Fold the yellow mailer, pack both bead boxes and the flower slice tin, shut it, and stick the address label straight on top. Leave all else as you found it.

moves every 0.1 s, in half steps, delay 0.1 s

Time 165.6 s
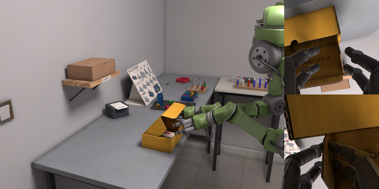C518 R535637580416524548448489415000t518487645i518500642m482507645r482494646e664616556 L542631527422550537444469423045t519531647i518470646m482469647r482531646e619605432

L527456522437536498500e475514544
L519450524440540501500e478504555
Re498496501 L509446527442544500500e479496566
Rt500519491i500474482 L503444528444546499500r500500501
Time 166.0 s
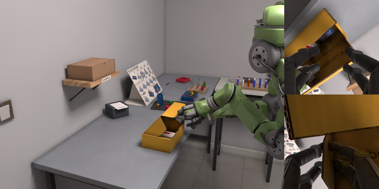C518 R535637580416524549448489415000t518487645i518500642m482507645r482494646e664615556 L546622531432566533427443463045t519531647i518470646m482469647r482531646e614606443

L502442526445546498500
L488448535450542498500
L468458547457540494500
L446468558464536491500
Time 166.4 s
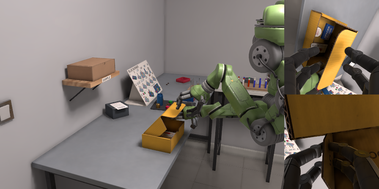C518 R535637580416524549448489415000t518487645i518500642m482507645r482494646e664615556 L544611539443578527421439511045t519531647i518470646m482469647r482531647e607603463

L429476564468532489500
L439490553478522491500
L463510529488512495500
L486526512
